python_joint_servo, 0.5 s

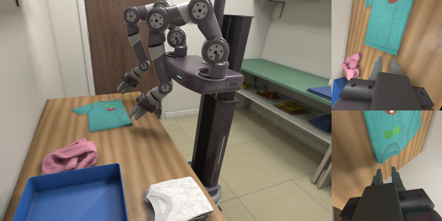R joints 27 34 57 110 -7 -62 -112, 364 -318 848, 62 -20 -76, 78 8 62, 27. L joints -30 29 64 103 5 -58 -64, 363 32 849, 61 -27 -75, -79 -9 -61, 26. Torso joints 766. Base. Camera 553 886 1326, -34 -82 -45, -93 36 5
right.servo_j([0.467, 0.596, 0.994, 1.914, -0.115, -1.076, -1.953])
right.gripper.move(0.027)
left.servo_j([-0.524, 0.510, 1.111, 1.805, 0.089, -1.014, -1.120])
left.gripper.move(0.026)
torso.move(0.766)
base.move(0.000, 0.000, 0.000)

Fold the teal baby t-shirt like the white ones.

right.servo_j([0.396, 0.553, 0.971, 1.950, -0.003, -1.031, -1.974])
left.servo_j([-0.452, 0.467, 1.088, 1.843, -0.016, -0.966, -1.105])
